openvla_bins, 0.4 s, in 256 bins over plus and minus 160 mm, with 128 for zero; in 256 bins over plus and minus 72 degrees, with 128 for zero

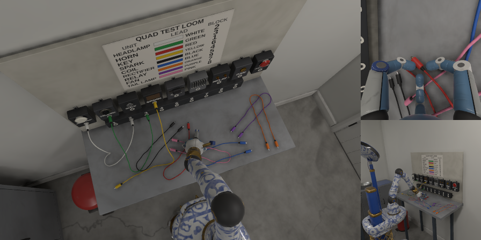R 78 94 1251, 10 -35 93, -12 92 36, 24, tips 0 -21 133, 18 9 132, -18 7 132. Base. Camera 1225, 0 -32 -95

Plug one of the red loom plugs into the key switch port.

129 127 129 128 128 128 21 128 133 128 123 125 128 133 123 127 128 128 128
